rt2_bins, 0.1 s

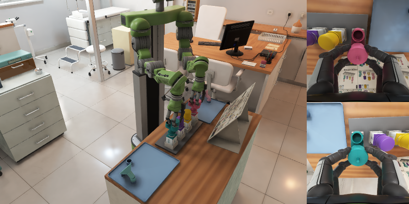R 636 -347 201, 0 -1 -100, -31 95 -1, 30, tips 19 -22 145, 18 24 146, -18 23 145, -18 -23 145. L 553 -92 191, 2 0 -100, -32 95 -1, 29, tips 20 22 145, 18 -24 145, -18 -23 146, -18 22 145. Base. Camera 1348 -993 952, -68 48 -55, 58 81 -1

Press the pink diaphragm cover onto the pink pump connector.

0 128 128 127 128 128 128 225 128 128 128 128 128 128 128 128 128 128 128 128 128 128 128 128 128 128 226 128 128 128 128 128 128 128 128 128 128 128 128 128 128 128
